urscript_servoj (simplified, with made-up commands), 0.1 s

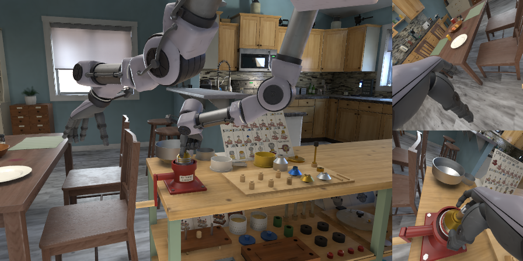R joints 8 0 66 -36 -60 94, 498 -359 934, 19 8 -98, 25 -97 -3, 38, tips 15 10 116, 24 83 117, 5 44 74, -11 40 66, -27 38 59. L joints 34 -19 55 157 54 -167, 641 -27 1046, 0 0 -100, -100 0 0, 96, tips 15 12 123, 26 -105 124, 5 -106 125, -16 -106 122, -40 -102 103. Torso joints 712. Base. Camera -34 564 1241, 45 -87 -19, -89 -46 0
right: servoj([0.1482, 0.0072, 1.1590, -0.6366, -1.0446, 1.6439])
right: rq_move(154)
right: set_thumb([0.015, 0.010, 0.116])
right: set_index([0.024, 0.083, 0.117])
right: set_middle([0.005, 0.044, 0.074])
right: set_ring([-0.011, 0.040, 0.066])
right: set_little([-0.027, 0.038, 0.059])
left: servoj([0.5877, -0.3241, 0.9564, 2.7353, 0.9360, -2.9109])
left: rq_move(0)
left: set_thumb([0.015, 0.012, 0.123])
left: set_index([0.026, -0.105, 0.124])
left: set_middle([0.005, -0.106, 0.125])
left: set_ring([-0.016, -0.106, 0.122])
left: set_little([-0.040, -0.102, 0.103])
set_torso([0.712])
set_base([0.000, 0.000, 0.0000])

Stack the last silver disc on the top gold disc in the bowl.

right: servoj([0.1428, 0.0067, 1.1922, -0.6279, -1.0670, 1.6253])
right: rq_move(153)
set_base([0.000, 0.000, -0.0001])
